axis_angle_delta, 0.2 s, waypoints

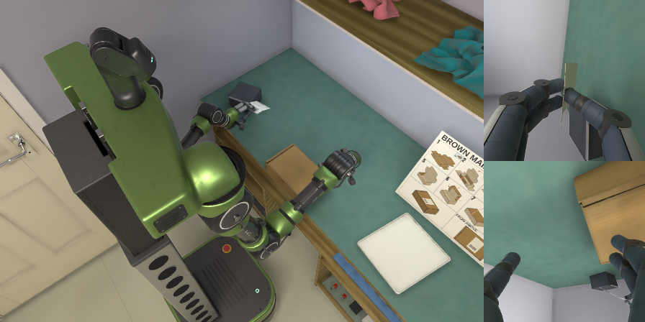R 607 -103 897, 16 50 -85, -95 30 0, 108, tips 0 -63 145, 12 62 147, -12 62 147. L 507 317 914, 95 10 -29, -29 -3 -96, 0, tips 0 6 145, 12 -7 146, -12 -7 146. Base. Camera -48 -636 2121, 25 52 -82, 82 -57 -11

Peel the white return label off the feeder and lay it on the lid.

right position: 0.0 0.0 0.0; gripper: 10.8; thumb: 0.0 -0.1 0.0; index: 0.0 0.0 -0.1; middle: 0.0 0.0 -0.1
left position: 0.8 -6.8 0.5; rotation: -0.09 0.27 -0.96 4.1; gripper: 0.0; thumb: 0.0 -0.6 -0.3; index: 0.0 0.6 -0.2; middle: 0.0 0.5 -0.2
base: 0.0 0.0 0.0
